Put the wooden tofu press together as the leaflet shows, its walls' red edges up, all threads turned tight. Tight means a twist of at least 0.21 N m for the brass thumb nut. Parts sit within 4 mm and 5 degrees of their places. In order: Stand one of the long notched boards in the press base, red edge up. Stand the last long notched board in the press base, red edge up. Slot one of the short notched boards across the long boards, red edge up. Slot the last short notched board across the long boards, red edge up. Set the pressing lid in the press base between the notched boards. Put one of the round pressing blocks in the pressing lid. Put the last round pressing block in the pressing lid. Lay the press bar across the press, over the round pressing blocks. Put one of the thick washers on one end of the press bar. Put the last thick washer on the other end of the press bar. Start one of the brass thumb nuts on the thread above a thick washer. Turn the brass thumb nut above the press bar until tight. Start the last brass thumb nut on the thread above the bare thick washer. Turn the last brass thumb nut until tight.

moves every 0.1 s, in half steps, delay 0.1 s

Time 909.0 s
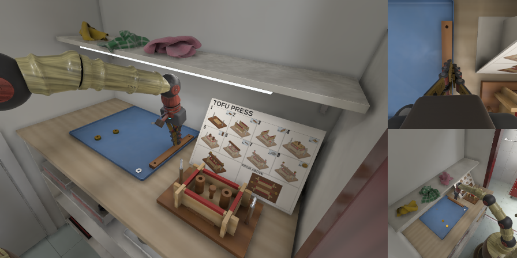C532 R489623420510598517586500449000e409533334

hold
hold
hold
R500498500500500500500
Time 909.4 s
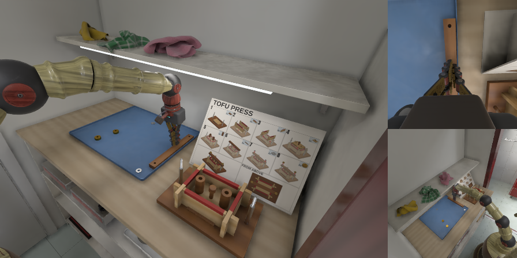C532 R487625422508599511584500446000e410536338

hold
R499496497500500500540
R499492496500500500540
R497490495499500502540
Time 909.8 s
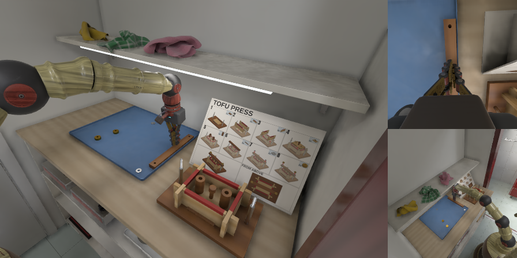C532 R487625422508599511584500446000e410536339

R495490490497500503540
R490494484494500504540
R486498479492500504536
R483502475490500505500
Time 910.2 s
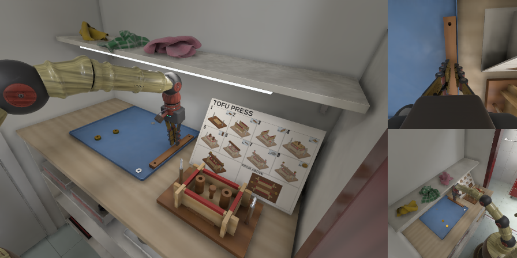C532 R486624420505600508584500446018e410536339

R483504475490500505500
R485504476492498506500
R487502481492498506500
R490500484494500504500
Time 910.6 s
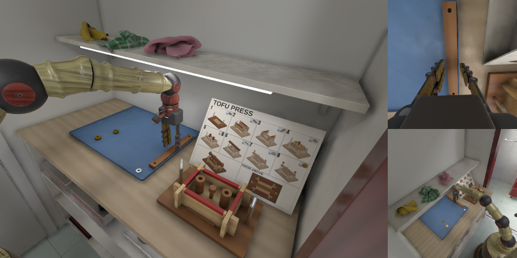C532 R483625416502600502584499446042e410536339

hold
hold
hold
hold
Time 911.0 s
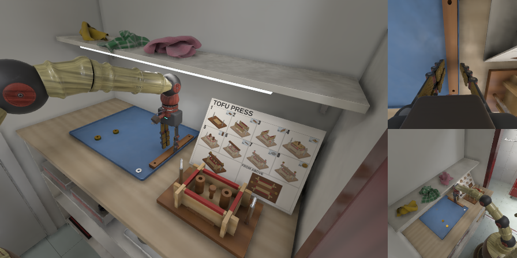C532 R482626415500600500584500446042e410536339

hold
hold
R501496496
hold
R501496496
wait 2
R499504497
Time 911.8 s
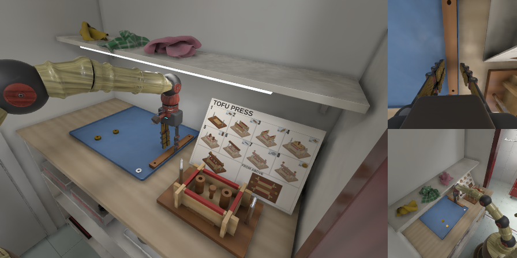C532 R482625414500600500584500446042e410536339

R499512497
R499518497
R501518498
R501512496
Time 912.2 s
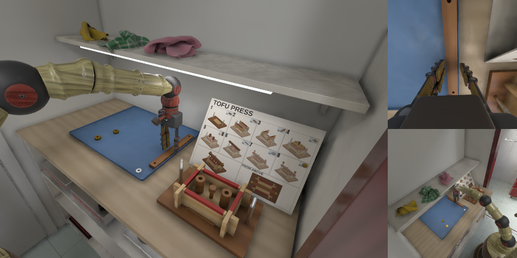C532 R482628414500600500584500446042e410537339

hold
hold
hold
R499496497500500500460
R499496497500500500460
